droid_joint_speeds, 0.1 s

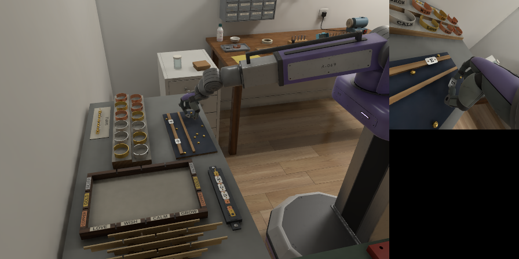R joints 11 79 99 -33 -55 59, 683 -198 20, 1 -2 -100, 55 -83 2, 6, tips 18 28 104, 18 66 105, 7 33 70, -8 28 64, -17 31 56. Torso joints 683. Base. Camera 808 822 652, -12 -82 -56, -99 15 -1

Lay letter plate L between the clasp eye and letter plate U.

[0.36, -0.02, -0.044, 1.64, 0.68, -2.92, 1.00, 0.000, 0.000, 0.000, 0.000, 0.000, 0.000, 0.000, 0.000, 0.000, 0.000, 0.000, 0.000, 0.000, 0.000, 0.000, 0.000, 0.000, 0.000, 0.00]
